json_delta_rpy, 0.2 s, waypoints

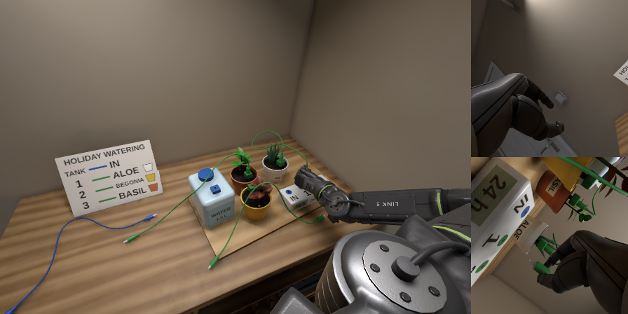R 320 -622 141, 42 -89 -18, 90 43 -6, 3, tips 13 29 104, 13 49 105, 5 38 53, -8 36 47, -19 35 42. L 531 210 251, 85 -4 -53, -52 20 -83, 14, tips 13 -21 105, 13 -58 105, 6 -37 62, -8 -33 55, -18 -34 49. Base. Head -46 37. Camera 112 -64 624, 55 -57 -61, -72 -70 0

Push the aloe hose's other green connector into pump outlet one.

{"right": {"position": {"x": 57.0, "y": 27.4, "z": 0.0}, "rotation": {"roll": 0.0, "pitch": 0.1, "yaw": 1.3}, "grip": 0.00, "thumb": {"thumb_x": 2.0, "thumb_y": 15.6, "thumb_z": -5.5}, "index": {"index_x": 2.8, "index_y": -14.4, "index_z": -5.9}, "middle": {"middle_x": 0.0, "middle_y": 0.1, "middle_z": 0.0}, "ring": {"ring_x": -0.1, "ring_y": -0.3, "ring_z": 0.3}, "little": {"little_x": 1.1, "little_y": -1.3, "little_z": 0.9}}, "left": {"position": {"x": -0.2, "y": -0.1, "z": 0.2}, "rotation": {"roll": 0.0, "pitch": -0.3, "yaw": -0.3}, "thumb": {"thumb_x": 0.1, "thumb_y": 0.1, "thumb_z": 0.0}, "index": {"index_x": -0.3, "index_y": -0.5, "index_z": 0.4}, "middle": {"middle_x": -0.1, "middle_y": -0.2, "middle_z": -0.5}, "ring": {"ring_x": 0.0, "ring_y": 0.2, "ring_z": -0.3}, "little": {"little_x": 0.2, "little_y": 0.0, "little_z": -0.1}}, "base": {"forward": -2.0, "left": 7.9, "turn_left": -4.3}}
